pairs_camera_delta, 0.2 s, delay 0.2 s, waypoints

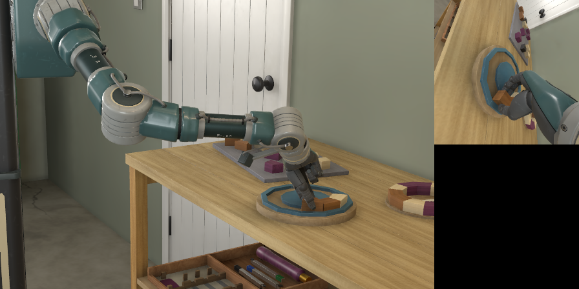R 204 123 1594, 42 88 23, -3 -23 97, 27, tips 15 25 124, 24 67 125, 7 67 125, -10 42 56, -22 42 51. Base. Camera 565, 2 -97 -25

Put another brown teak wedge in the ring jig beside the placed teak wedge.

position x=+0 y=+2 z=-1 rotation rx=+0.5 ry=+0.1 rz=-0.1 grip=-13 thumb thumb_x=+0 thumb_y=-1 thumb_z=+0 index index_x=+0 index_y=+1 index_z=+0 middle middle_x=+0 middle_y=+1 middle_z=+0 ring ring_x=+0 ring_y=-1 ring_z=+0 little little_x=+1 little_y=-1 little_z=+1 | base forward=+0 left=+0 turn_left=+0.0
